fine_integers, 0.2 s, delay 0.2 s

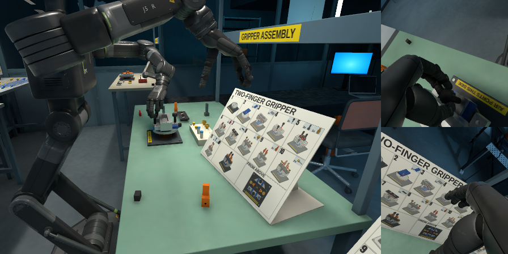R 511 -419 329, 0 0 -100, 100 0 0, 96, tips 15 -12 123, 21 106 124, 4 106 125, -13 107 122, -28 104 102. L 333 2 118, 0 0 -100, 50 86 0, 18, tips 15 -31 124, 24 -64 125, 6 -64 124, -10 -40 63, -21 -39 57. Base. Camera 303 -995 429, 18 92 -35, 98 -20 0
51078,-41905,32907,-22205,-22221,4,9600,1496,-1197,12309,2111,10565,12424,396,10619,12530,-1254,10669,12162,-2815,10436,10223,33279,241,11846,-8195,-30307,-26,1778,1472,-3142,12375,2373,-6442,12461,605,-6398,12399,-952,-3998,6324,-2078,-3910,5719,0,0,0

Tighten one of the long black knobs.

51013,-41993,32922,-22218,-22228,-15,9600,1493,-1192,12310,2113,10562,12425,394,10616,12531,-1256,10666,12164,-2816,10434,10224,33137,103,11957,-14621,-27782,-46,92,1872,-6242,11075,2173,-4942,11961,505,-4998,11799,-944,-3990,5850,-2041,-3914,5359,1,-14,-5
